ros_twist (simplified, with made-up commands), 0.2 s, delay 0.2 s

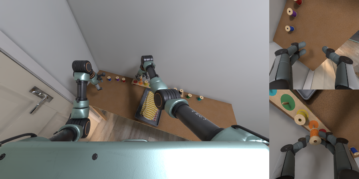R 681 -59 101, 20 11 -97, -47 88 0, 21, tips 0 -18 145, 12 20 146, -12 20 147. L 544 263 173, 22 -6 -97, -95 -25 -20, 44, tips 0 31 146, 12 -30 146, -12 -30 147. Base. Head 0 56. Camera 126 1 732, 56 0 -83, 0 -100 0

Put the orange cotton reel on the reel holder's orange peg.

right_twist: {linear: {x: -0.002, y: 0.001, z: -0.003}, angular: {x: 0.00, y: 0.00, z: 0.00}}
right_gripper: {position: 0.007}
right_thumb: {thumb_x: 0.000, thumb_y: 0.000, thumb_z: 0.000}
right_index: {index_x: 0.000, index_y: 0.000, index_z: 0.000}
right_middle: {middle_x: 0.000, middle_y: 0.000, middle_z: 0.000}
left_twist: {linear: {x: 0.000, y: 0.000, z: 0.000}, angular: {x: 0.00, y: 0.00, z: 0.00}}
left_gripper: {position: 0.044}
left_thumb: {thumb_x: 0.000, thumb_y: 0.000, thumb_z: 0.000}
left_index: {index_x: 0.000, index_y: 0.000, index_z: 0.000}
left_middle: {middle_x: 0.000, middle_y: 0.000, middle_z: 0.000}
cmd_vel: {linear: {x: 0.000, y: 0.000}, angular: {z: 0.00}}
head: {pan: 0.00, tilt: 0.00}
